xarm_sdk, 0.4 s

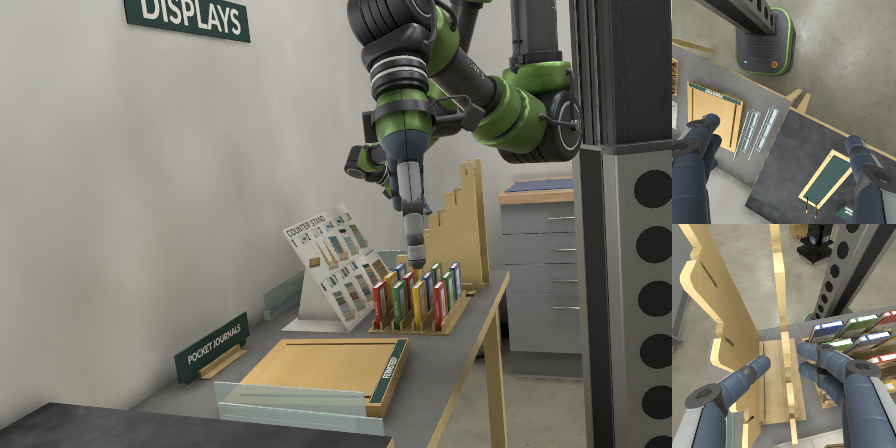R 221 -585 235, -63 32 -71, 42 91 3, 28, tips 0 -23 145, 12 22 146, -12 22 146. L 282 461 386, 0 -26 -97, -1 97 -26, 126, tips 0 75 145, 12 -74 147, -12 -74 147. Base. Camera 295 1140 504, 10 -98 -16, -99 -9 -11
right.set_servo_cartesian([221.1, -584.9, 234.8, 177.4, -44.9, 157.1])
right.set_gripper_position(190)
right.move_thumb(0.0, -22.9, 145.4)
right.move_index(11.5, 22.4, 146.4)
right.move_middle(-11.5, 22.4, 146.4)
left.set_servo_cartesian([281.5, 461.1, 386.0, -164.9, 0.1, -179.7])
left.set_gripper_position(850)
left.move_thumb(0.0, 75.2, 145.4)
left.move_index(11.5, -74.1, 146.5)
left.move_middle(-11.5, -74.1, 146.5)
base.move(0.0, 0.0, 0.0)

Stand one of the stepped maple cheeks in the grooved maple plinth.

right.set_servo_cartesian([182.6, -564.6, 190.9, 177.3, -44.8, 157.0])
right.set_gripper_position(87)
right.move_thumb(0.0, -14.7, 145.4)
right.move_index(11.5, 14.3, 146.4)
right.move_middle(-11.5, 14.3, 146.4)
left.set_servo_cartesian([281.4, 461.0, 386.1, -164.9, 0.0, -179.7])
base.move(-0.1, 0.0, 0.0)
